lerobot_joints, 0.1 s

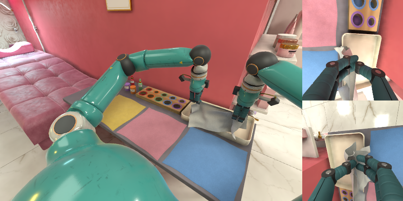R joints 135 70 -69 101 94 -97 -118, 576 -166 139, 29 0 -96, -96 0 -29, 0, tips 0 1 142, 12 17 145, -12 15 145. L joints 143 46 -75 89 -86 96 74, 571 10 137, 29 0 -96, 96 -1 29, 0, tips 0 1 141, 12 5 143, -12 6 143. Torso joints 251. Base. Camera 15 -157 503, 65 52 -55, 61 -79 -2
{"right_j1.pos": 134.7, "right_j2.pos": 69.6, "right_j3.pos": -68.6, "right_j4.pos": 100.6, "right_j5.pos": 94.4, "right_j6.pos": -97.2, "right_j7.pos": -117.8, "right_grip.pos": 0, "right_thumb_x.pos": 0.0, "right_thumb_y.pos": 0.6, "right_thumb_z.pos": 141.7, "right_index_x.pos": 11.5, "right_index_y.pos": 17.2, "right_index_z.pos": 145.4, "right_middle_x.pos": -11.5, "right_middle_y.pos": 14.5, "right_middle_z.pos": 145.1, "left_j1.pos": 142.9, "left_j2.pos": 46.1, "left_j3.pos": -75.0, "left_j4.pos": 88.6, "left_j5.pos": -85.8, "left_j6.pos": 95.7, "left_j7.pos": 73.8, "left_grip.pos": 0, "left_thumb_x.pos": 0.0, "left_thumb_y.pos": 0.8, "left_thumb_z.pos": 140.9, "left_index_x.pos": 11.5, "left_index_y.pos": 5.4, "left_index_z.pos": 143.2, "left_middle_x.pos": -11.5, "left_middle_y.pos": 5.9, "left_middle_z.pos": 142.6, "t1.pos": 251.5, "forward.pos": 0.0, "left.pos": 0.0, "turn_left.pos": 0.0}

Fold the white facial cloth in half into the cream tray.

{"right_j1.pos": 133.3, "right_j2.pos": 68.0, "right_j3.pos": -69.2, "right_j4.pos": 97.5, "right_j5.pos": 92.2, "right_j6.pos": -95.7, "right_j7.pos": -119.9, "right_grip.pos": 0, "right_thumb_x.pos": 0.0, "right_thumb_y.pos": 20.5, "right_thumb_z.pos": 128.5, "right_index_x.pos": 11.5, "right_index_y.pos": -2.6, "right_index_z.pos": 137.3, "right_middle_x.pos": -11.5, "right_middle_y.pos": -3.0, "right_middle_z.pos": 137.6, "left_j1.pos": 141.5, "left_j2.pos": 45.1, "left_j3.pos": -75.8, "left_j4.pos": 85.8, "left_j5.pos": -87.8, "left_j6.pos": 94.1, "left_j7.pos": 71.5, "left_grip.pos": 0, "left_thumb_x.pos": 0.0, "left_thumb_y.pos": -15.3, "left_thumb_z.pos": 129.7, "left_index_x.pos": 11.5, "left_index_y.pos": 19.6, "left_index_z.pos": 134.4, "left_middle_x.pos": -11.5, "left_middle_y.pos": 19.7, "left_middle_z.pos": 134.0, "t1.pos": 251.5, "forward.pos": 0.0, "left.pos": 0.2, "turn_left.pos": 0.0}
